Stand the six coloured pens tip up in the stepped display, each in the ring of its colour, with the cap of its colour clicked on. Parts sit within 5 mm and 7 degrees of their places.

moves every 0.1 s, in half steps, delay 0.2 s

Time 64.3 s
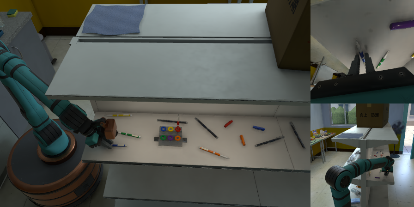C547 R442727396548588499504499600009

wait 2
R498484500500500500497
R500472500502502500500
R510456502514512499500
R522448503530524499500
R540446504548538498500
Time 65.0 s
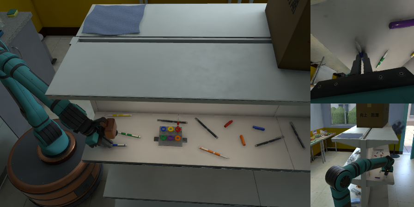C547 R442725396548588499504499600008

R552448504562548499500
R559452506573554502500
R562456505578556504500
R564458506580554507500
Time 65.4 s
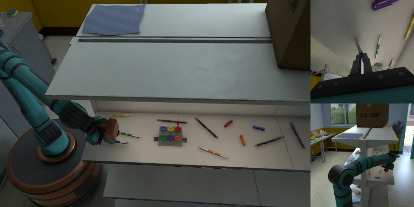C547 R448717397550586511524474594008

R567460505582552510500
R567460507583548515500
R571458507584546519500
R571456506585542522500
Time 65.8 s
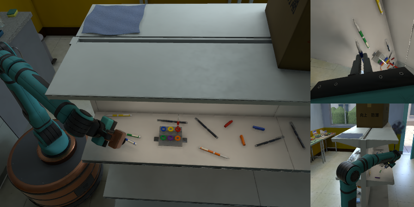C547 R459711397553579532550441563008

R572454507585538528500
R574452507585534532500
R576450508585530536500
R579448510584526541500
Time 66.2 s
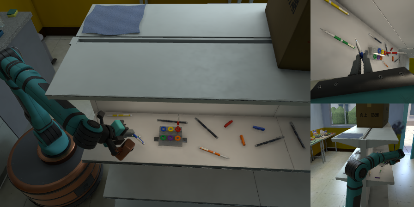C547 R470705398553565554569429518008

R582448512581522548500
R587448518577516556500
R592450525569512563500
R588460536553508566500
